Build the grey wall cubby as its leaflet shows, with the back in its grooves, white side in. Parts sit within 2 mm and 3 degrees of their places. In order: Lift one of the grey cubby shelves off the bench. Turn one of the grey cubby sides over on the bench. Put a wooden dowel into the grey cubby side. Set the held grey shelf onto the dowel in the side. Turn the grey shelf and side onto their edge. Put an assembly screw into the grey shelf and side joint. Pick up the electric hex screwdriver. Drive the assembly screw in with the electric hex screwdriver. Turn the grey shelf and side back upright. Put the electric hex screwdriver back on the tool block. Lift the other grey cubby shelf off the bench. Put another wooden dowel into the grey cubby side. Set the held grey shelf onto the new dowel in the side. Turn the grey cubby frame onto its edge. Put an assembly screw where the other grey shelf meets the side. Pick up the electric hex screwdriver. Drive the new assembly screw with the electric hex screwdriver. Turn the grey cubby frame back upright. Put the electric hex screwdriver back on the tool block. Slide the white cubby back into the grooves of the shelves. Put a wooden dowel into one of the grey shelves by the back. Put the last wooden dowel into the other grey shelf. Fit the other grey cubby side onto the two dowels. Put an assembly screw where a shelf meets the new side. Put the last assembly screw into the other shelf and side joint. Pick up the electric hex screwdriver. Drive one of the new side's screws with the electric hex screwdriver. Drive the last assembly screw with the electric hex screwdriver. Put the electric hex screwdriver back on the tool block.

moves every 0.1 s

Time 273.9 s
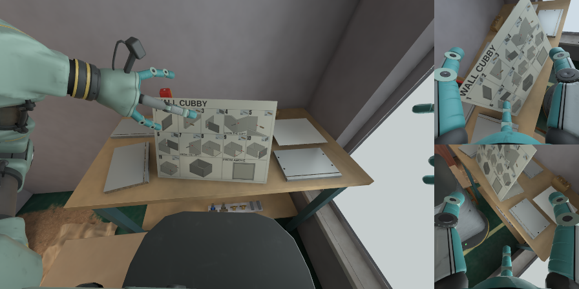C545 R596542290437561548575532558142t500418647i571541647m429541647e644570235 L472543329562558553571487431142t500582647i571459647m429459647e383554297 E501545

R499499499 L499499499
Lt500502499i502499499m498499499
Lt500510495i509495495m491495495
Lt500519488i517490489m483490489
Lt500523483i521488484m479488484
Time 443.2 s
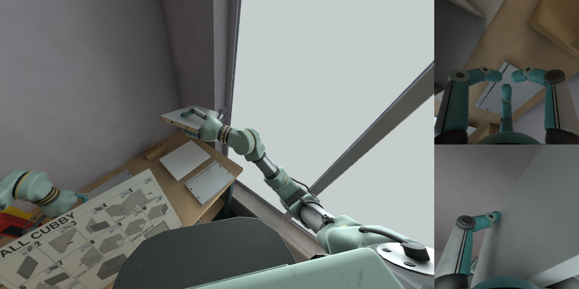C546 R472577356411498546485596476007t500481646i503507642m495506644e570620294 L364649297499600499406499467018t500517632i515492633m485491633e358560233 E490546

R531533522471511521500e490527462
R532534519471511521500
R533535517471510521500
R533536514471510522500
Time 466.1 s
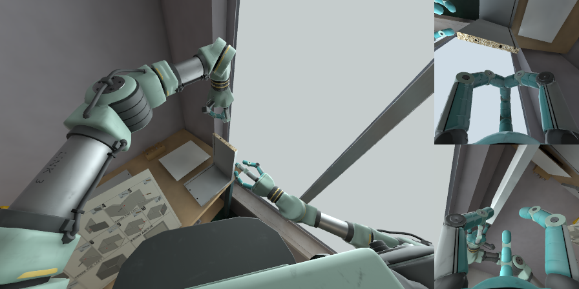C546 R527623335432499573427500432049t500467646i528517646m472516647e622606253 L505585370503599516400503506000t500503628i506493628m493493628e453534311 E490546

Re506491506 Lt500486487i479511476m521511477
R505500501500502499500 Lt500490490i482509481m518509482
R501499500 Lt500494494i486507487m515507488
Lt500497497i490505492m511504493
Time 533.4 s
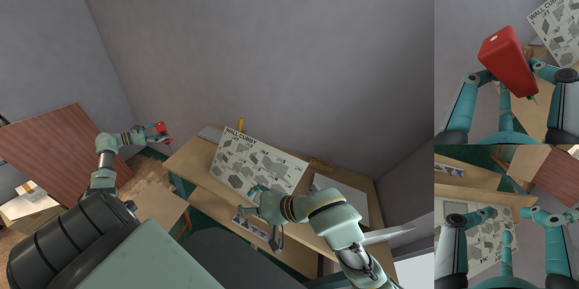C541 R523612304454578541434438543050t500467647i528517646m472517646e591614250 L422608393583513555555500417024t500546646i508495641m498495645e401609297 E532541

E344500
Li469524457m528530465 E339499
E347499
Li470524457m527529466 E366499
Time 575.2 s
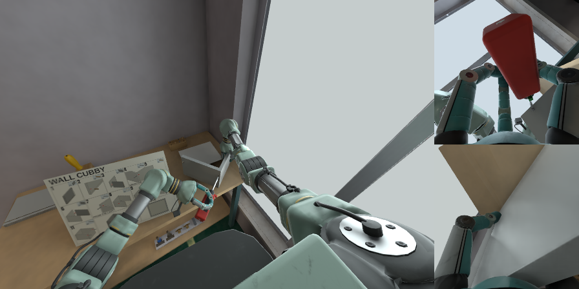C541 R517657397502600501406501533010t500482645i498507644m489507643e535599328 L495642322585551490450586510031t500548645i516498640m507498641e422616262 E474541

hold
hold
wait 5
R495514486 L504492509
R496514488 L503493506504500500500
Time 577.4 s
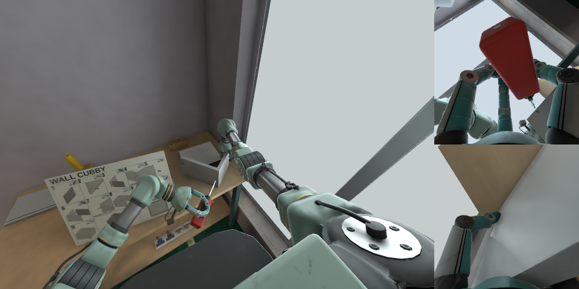C541 R516658398505600500406504534008t500481645i499506644m490506643e533595331 L491642315585551490449586510029t500547645i514496641m505496642e416618257 E474541

R501505492502500500500 L506504494492496501500
R499496488506500498500 L513510488485492501500
R497486484510500497500 L518516484478488500500
R494476481515499495500i464473445 L523522481473484500500
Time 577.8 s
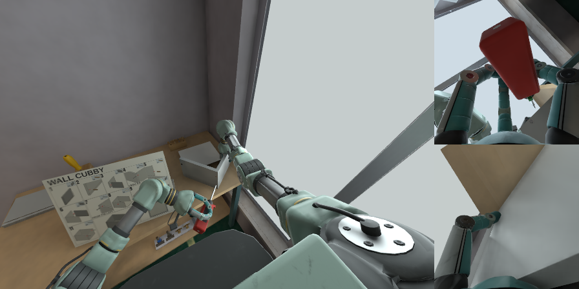C541 R516656394507600504406506533008t500481645i499506644m490506643e533601325 L495645310586550489449586493029t500547645i514496641m505496642e416619252 E474541

R492466480519498493500 L524527481470482501500
R490464480522496492500 L523530484469480503500
R489464482524495491500 L520535487468480505500
R488467484524494492500 L516539489469481507500e516511493
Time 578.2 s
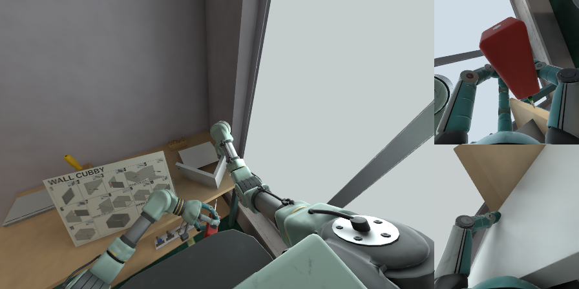C541 R513646391515595526405507531008t500481645i499506644m490506643e531613316 L502655307586549490452576456029t500547645i514496641m505496642e419624250 E474541

R489469486525493492500 L511542490471483507500e516510494
R490471487524491493500 L507537491476486505500e513509495
R490473487524490494500 L503530492482490504500
R491476487524489495500 L501518494
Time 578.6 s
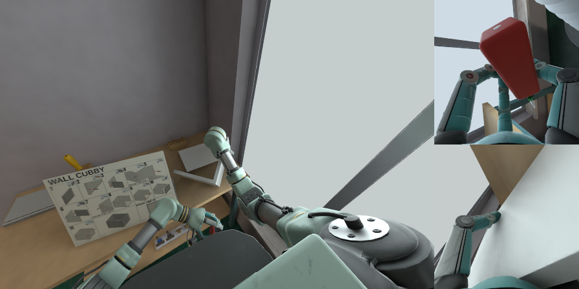C541 R510637388519584550403507525008t500481645i499506644m490506643e534620308 L504666304585551490456559432029t500547645i514496641m505496642e423626247 E474541

R492479487524488495500 L500509496495497501500
R493481487524487496500e544511490
R495484488524487497500
R497487489524486498500
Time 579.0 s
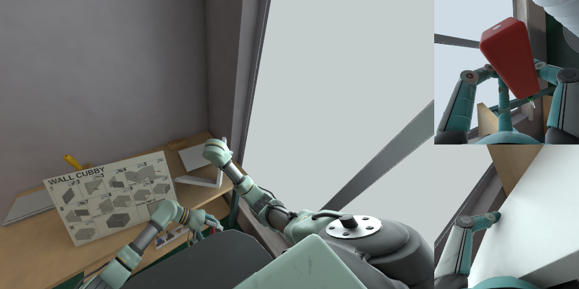C541 R508632385515569571401507514008t500481645i499506644m490506643e545625305 L504668304585551490457557430029t500547645i514496641m505496642e424627247 E474541

R500490490523486499500
R502492491523485500500
R505495492523484500500
R507497493523484501500
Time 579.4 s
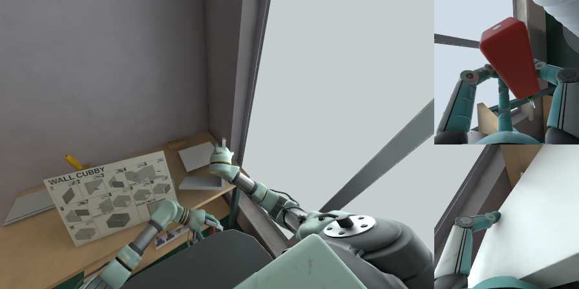C541 R508629384506553585400507503008t500481645i499506644m490507643e561625303 L504668304585551490457557430029t500547645i514496641m505496642e424627247 E474541

R510499494523483502500
R512502495522483503500
R514505496522483504500
R516507498522483505500
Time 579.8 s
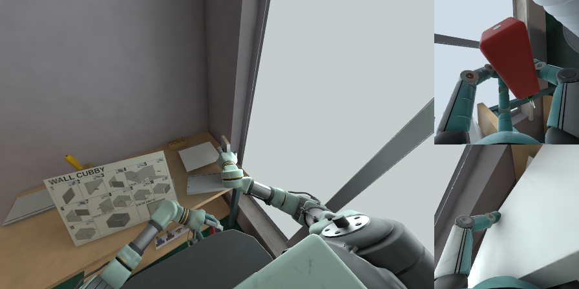C541 R511627382488530595401506486008t500481645i499506644m490507643e580621301 L503668305585551490457557430029t500547645i514496641m505496642e424627248 E474541

R518509499521483506500
R520511500520483506500
R520512501518484506500e538483487
R518512501515486505500
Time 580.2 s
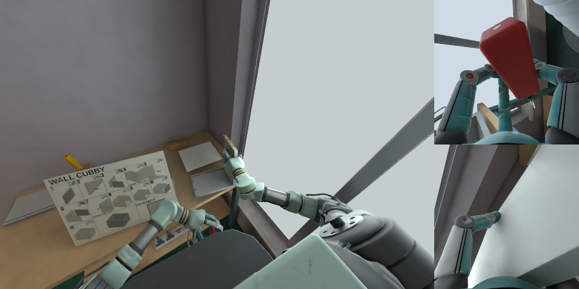C541 R515628382471507595405505471008t500481645i499506644m490507643e594615297 L503668305585551490457557430029t500547645i514496641m505496642e424627248 E474541

R514510501511489504500
R509508501 L499498499
hold
hold
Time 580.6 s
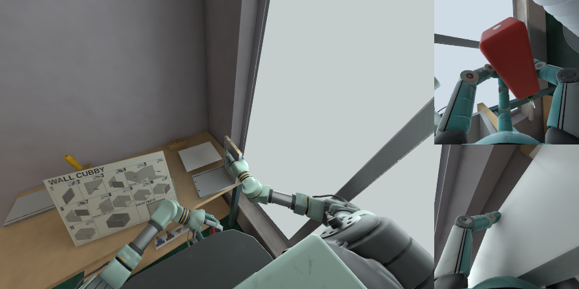C541 R517630382463498593407505463008t500481645i499506644m490507643e599613294 L503668305585551490457557430029t500547645i514496641m505496642e423627248 E474541

hold
hold
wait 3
L499498498
hold
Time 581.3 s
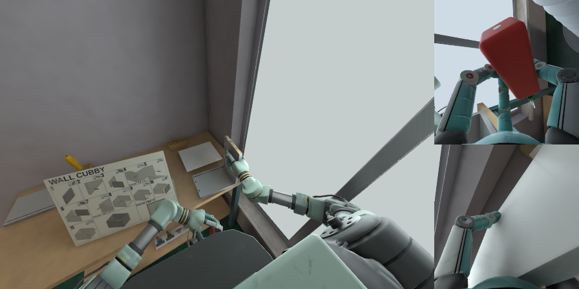C541 R518630382463498593407505463008t500481645i499506644m490507643e599613294 L503668305585551490457557430029t500547645i514496641m505496642e424627248 E474541

hold
hold
L499498499
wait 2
R501501501t500523488i477482477m525485481
R501500501t500501500i499500500m501500500
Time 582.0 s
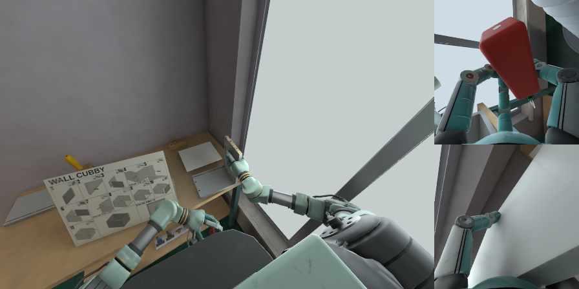C541 R518630382463498593407505463009t500481645i499506644m490507643e599613294 L503668304585551490457557430029t500547645i514496641m505496642e423627247 E474541

R501499501t500499500i501501500m499501500
Rt500497500i502501500m498501500
Rt500497499i502501498m498501499
Rt500492500i511504500m493503501
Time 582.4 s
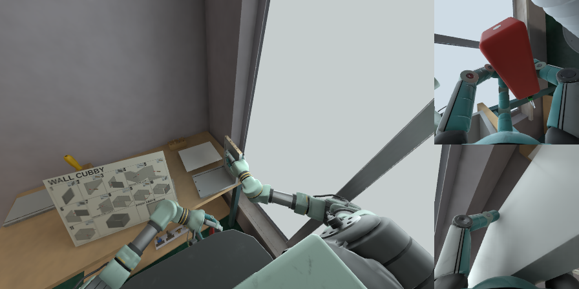C541 R518630382463500593407505463016t500477645i502509645m487509644e599613294 L503668304585551490457557430029t500547645i514496641m505496642e423627247 E474541

Rt500485501i527511500m487507502
Rt500489501i531513500m486507502
Rt500495501i520506501m490506502
Rt500501500i508501501m494503501
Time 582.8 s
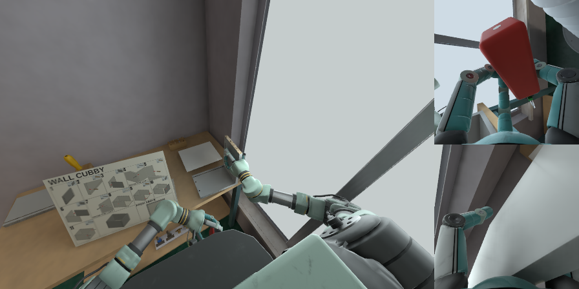C541 R518630382464500593407505464051t500466646i530519645m474516646e599613294 L503668304585551490457557430029t500547645i514496641m505496642e423627247 E474541

Ri500497502
Rt500501500
hold
hold
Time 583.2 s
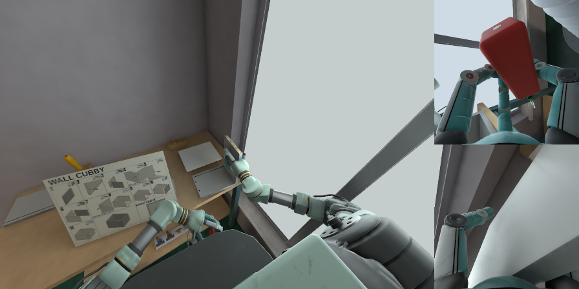C541 R518630382464500593407505464050t500467646i529517647m472516646e599613294 L503668304585551490457557430029t500547645i514496641m505496642e423627247 E474541

hold
R502498492
R506498484
R512498469
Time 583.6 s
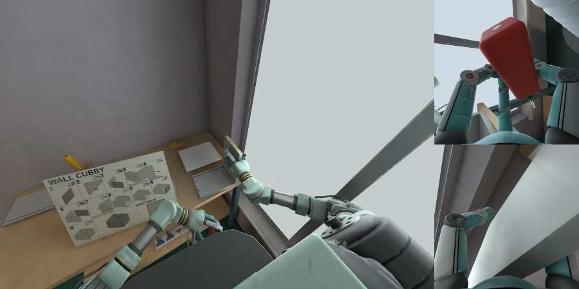C541 R519630380464500593407505464049t500467646i529516647m472516646e600613293 L503668304585551490457557430029t500547645i514496641m505496642e423627246 E474541

R517498456
R520499446e528491473
R521499444
R518498451
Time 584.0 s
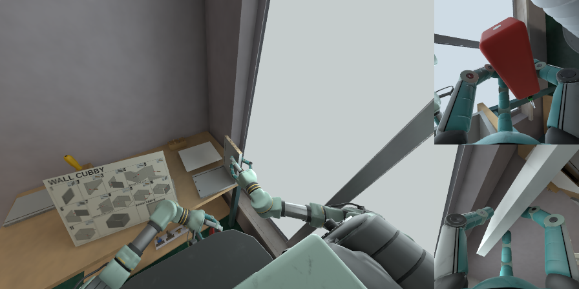C541 R525630365464500593407505464049t500467646i529516647m472516646e608610286 L503668304585551490457557430029t500547645i514496641m505496642e423627247 E474541

R514498463
R508498477
hold
hold
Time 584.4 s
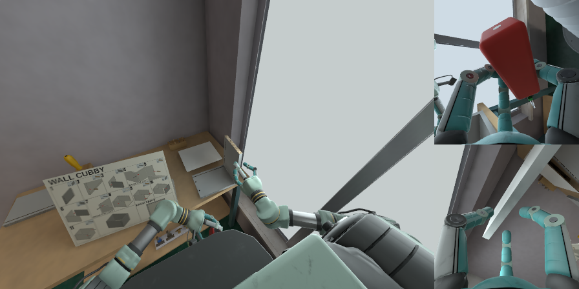C541 R527630358464500593407505464049t500467646i529516647m472516646e612609281 L503668304585551490457557430029t500547645i514496641m505496642e423627247 E474541

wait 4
R498499498
hold
hold
hold
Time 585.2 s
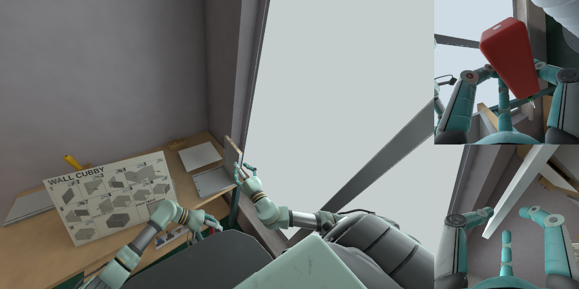C541 R527630358464500593407505464049t500467646i529516647m472516646e612609280 L503668304585551490457557430029t500547645i514496641m505496642e423627247 E474541

hold
R499501497499500500500
R497513489496499500500
R494533473489498500500e497511481
R491557453481497500500e495519464
R489574432475497500500e493524447
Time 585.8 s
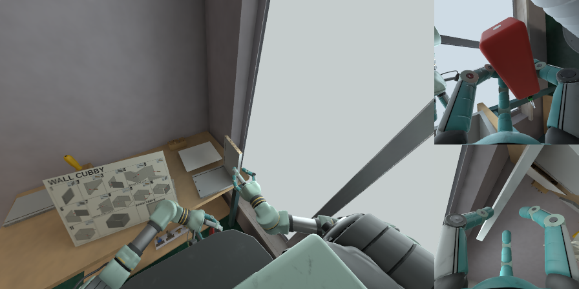C541 R526638352462507592407502462049t500467646i529516647m472516646e611611276 L503668304585551490457557430029t500547645i514496641m505496642e423627247 E474541

R489580419471497500500e492524438
R489574415472497501500e492520436
R491558425476498501500e493513445
R494538446483499501500e495508461
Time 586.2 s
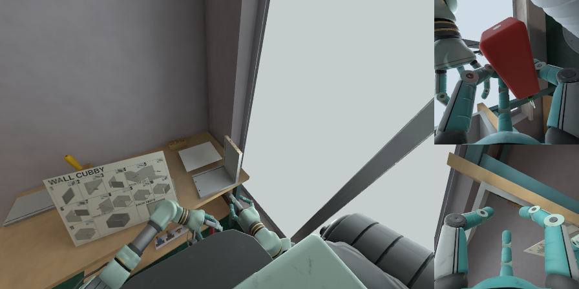C541 R522661329460533585409490461049t500467646i529516647m472516646e609618258 L503668304585551490457557430029t500547645i514496641m505496642e423627247 E474541

R497520469
hold
hold
hold
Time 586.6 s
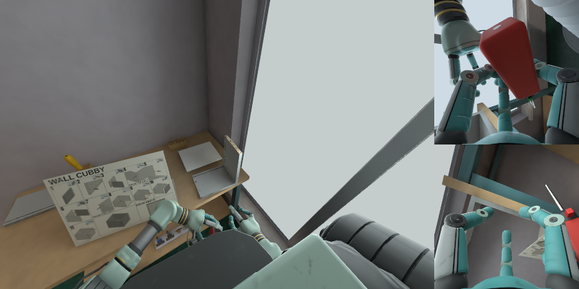C541 R522667321459539582409486461049t500467646i529516647m472516646e608619252 L503668304585551490457557430029t500547645i514496641m505496642e423627247 E474541

R499499498
hold
L498496499
L496489500501499501500
L492478501502497502500
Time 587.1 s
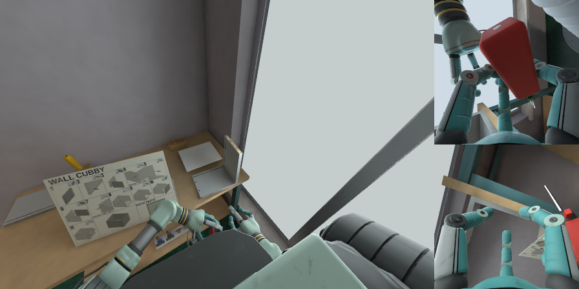C541 R522667321459540582409486461049t500467646i529516647m472516646e608619252 L503667304585551490457557430029t500547645i514496641m505496642e423627247 E474541

L486461503504495503500
L480446504505493504500
L474434505507491504500
L470428505508490504500
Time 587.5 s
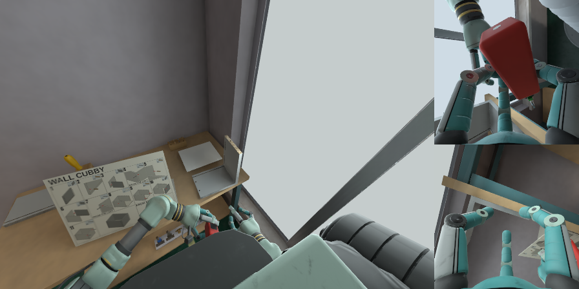C541 R522667321459540582409486461049t500467646i529516647m472516646e608619252 L499657306584554496459559430029t500547645i514496641m505496642e414624246 E474541

L467425505508489504500e458476498
L464424506508488504500
L462424506508488503500
L459425506508487502500
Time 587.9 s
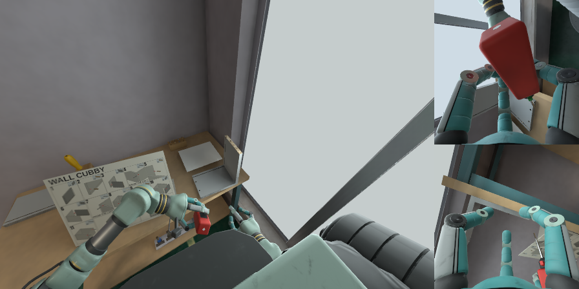C541 R522667321459540582409486461049t500467646i529516647m472516646e608619252 L488633309580558513465563431029t500547645i514496641m505496642e401616246 E474541

L457426506508487502500
L454427507508486501500
L452429507507486501500e462463494
L449431507507485500500
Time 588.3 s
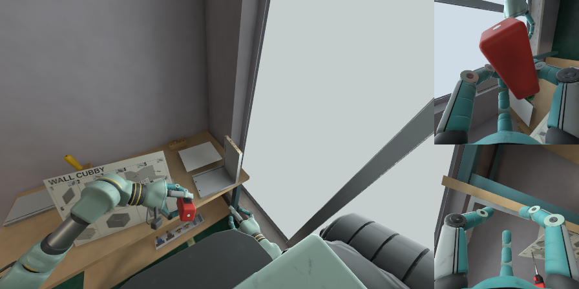C541 R522667321459540582409486461049t500467646i529516647m472516646e608619252 L476614311577558527473568432029t500547645i514496641m505496642e388605245 E474541

L447433507507485499500
L444435507507484499500
L442438508507483499500
L439441509507482498500
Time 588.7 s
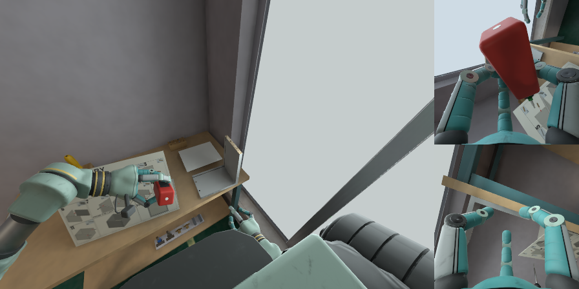C541 R522667321459540582409486461049t500467646i529516647m472516646e608619252 L458592315571555545486573434029t500547645i514496641m505496642e378593241 E474541

L437446510507482497500e475473475
L434451511507482496500
L432458513506482495500
L434465513506483495500
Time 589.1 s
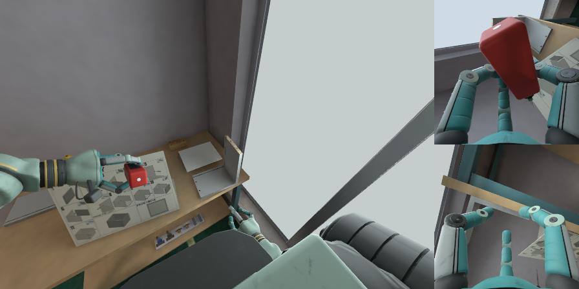C541 R522667321459540582409486461049t500467646i529516647m472516646e609619252 L438577319562549561500578438029t500547645i514496641m505496642e370585233 E474541

L445475512504487495500
L459483508503490496500
L476491505
L489495502
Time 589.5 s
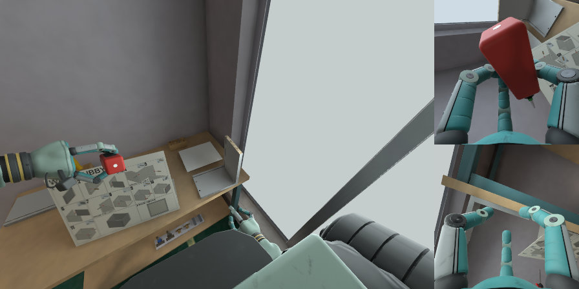C541 R522667321459540582409486461049t500467646i529516647m472516646e609619252 L423571323557543570511580441029t500547645i514496641m505496642e368583227 E474541

hold
hold
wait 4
L502498498
hold
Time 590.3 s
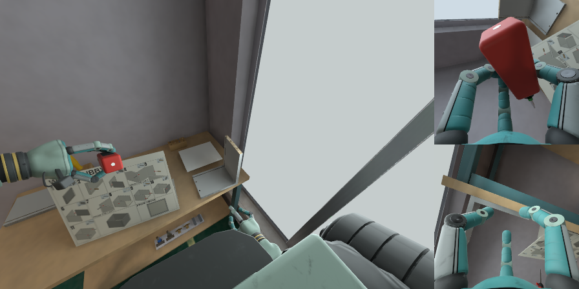C541 R522667321459540582409486461049t500467646i529516647m472516646e609619252 L422570323556543571512580442029t500547645i514496641m505496642e368583227 E474541

hold
hold
hold
B502504495
B508513484
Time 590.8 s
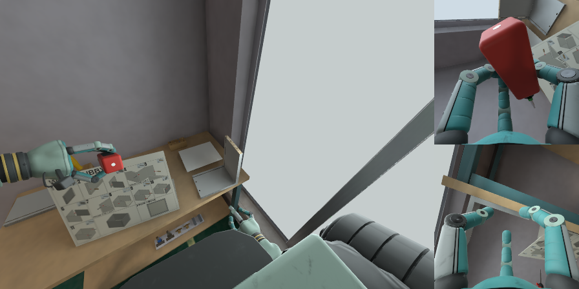C541 R522667321459540582409486461049t500467646i529516647m472516646e608619252 L422570323556543571512580442029t500547645i514496641m505496642e367583227 E474541

L499498499500500499500 B516525468
B525537453
B531546441
B536552432
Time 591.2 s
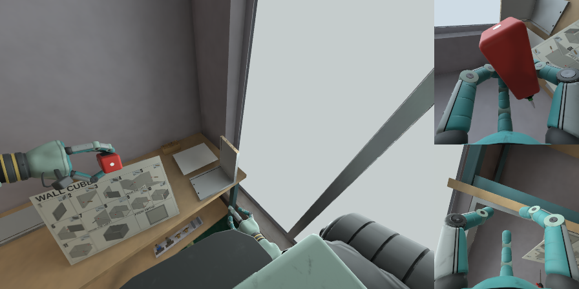C541 R520667322459539582409486461049t500467646i529516647m472516646e603619251 L421570323556543571513580442029t500547645i514496641m505496642e362583230 E474541

B539555428
B539555427
B537553431
B532547438
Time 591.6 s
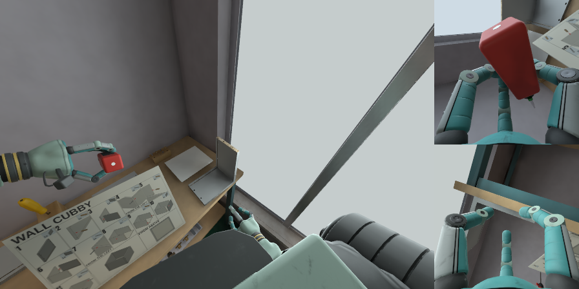C541 R523667321459540582409486461049t500467646i529516647m472516646e610619252 L422571324556542571513580442029t500547645i514496641m505496642e369583227 E474541

B526539449
B519528463
B511516479
hold
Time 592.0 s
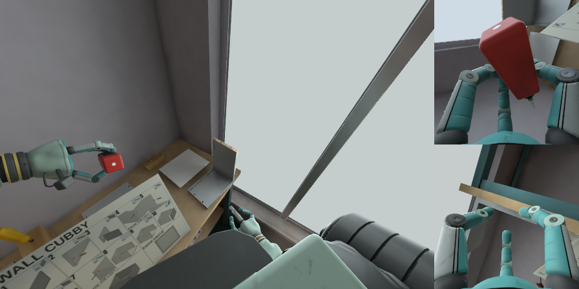C541 R524667321459540582409486461049t500467646i529516647m472516646e611619251 L423570323556542571513580442029t500547645i514496641m505496642e370583227 E474541

hold
hold
hold
hold
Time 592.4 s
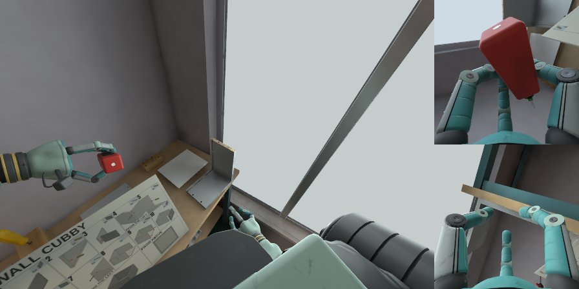C541 R522667321459539582409486461049t500467646i529516647m472516646e608619252 L422570323556543571512580442029t500547645i514496641m505496642e367583227 E474541

hold
hold
hold
hold
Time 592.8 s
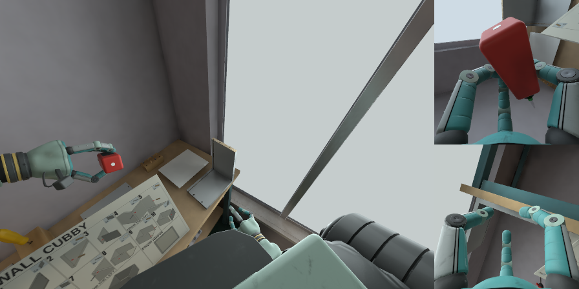C541 R522667321459540582409486461049t500467646i529516647m472516646e609619252 L422570323556543571513580442029t500547645i514496641m505496642e368583226 E474541

E502500
L501498499 E516499
E542498
E577497
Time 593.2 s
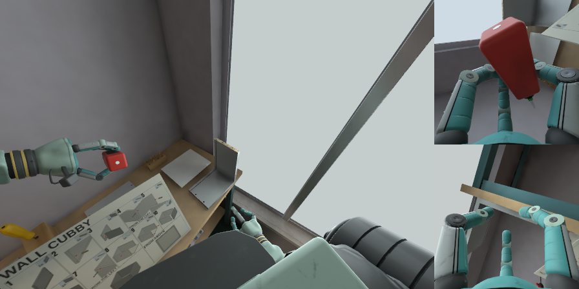C541 R524667321461540583408486464049t500467646i529516647m472516646e609619249 L425570325558543570511580441029t500547645i514496641m505496642e368583230 E476541

E611496
E637496
Lm532525449 E652495
Li461519461m531525449 E653495
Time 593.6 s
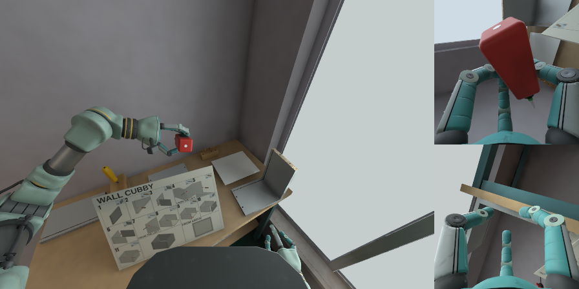C540 R568668297507540592402486513049t500467646i529516647m472516646e607619193 L483571349584543533481580443029t500547645i514496641m505496642e387584294 E505540

Li462519461m530525449 E641495
E617496
Li463519461m529525449 E583497
Li464519461m528525449
